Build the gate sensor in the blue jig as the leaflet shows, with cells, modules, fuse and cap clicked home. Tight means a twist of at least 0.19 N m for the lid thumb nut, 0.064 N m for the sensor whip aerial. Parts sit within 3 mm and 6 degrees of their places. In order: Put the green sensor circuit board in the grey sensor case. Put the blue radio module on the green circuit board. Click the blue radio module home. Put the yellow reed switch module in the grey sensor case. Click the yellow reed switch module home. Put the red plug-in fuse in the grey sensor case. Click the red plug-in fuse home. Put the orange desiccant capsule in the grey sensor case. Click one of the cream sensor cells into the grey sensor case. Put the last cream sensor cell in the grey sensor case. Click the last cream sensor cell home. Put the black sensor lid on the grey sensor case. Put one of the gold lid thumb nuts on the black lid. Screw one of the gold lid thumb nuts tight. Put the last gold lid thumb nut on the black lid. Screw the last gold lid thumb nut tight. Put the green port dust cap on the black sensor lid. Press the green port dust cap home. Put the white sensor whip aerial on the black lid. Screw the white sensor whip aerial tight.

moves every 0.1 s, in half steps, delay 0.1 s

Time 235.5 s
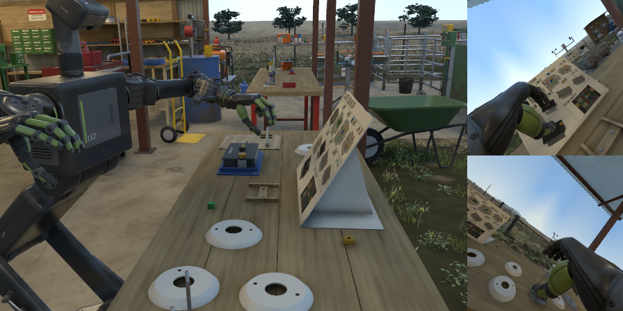C517 R421556419570571491570430490070t515505625i521589626m504589625r488590622l473591608e310518458 L522574548550579465435561545037t515479625i523427625m506427625r490459566l479461560e463556656

B520440429
B519444434
B517450441
B515458450
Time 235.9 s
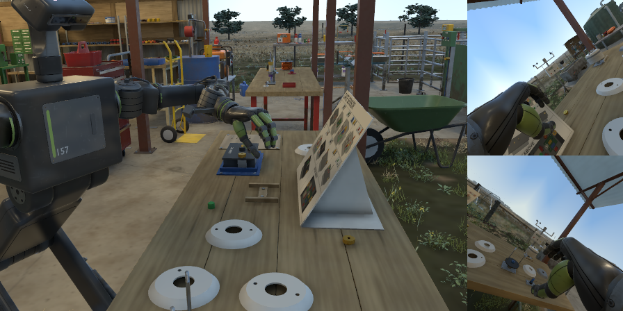C517 R391556386566571477567430476070t515505625i521589626m504589625r488590622l473591608e290518449 L516574492542579456446561557037t515479625i523427625m506427625r490459566l479461560e482556609

B512467460
B509477472
B505487486
hold
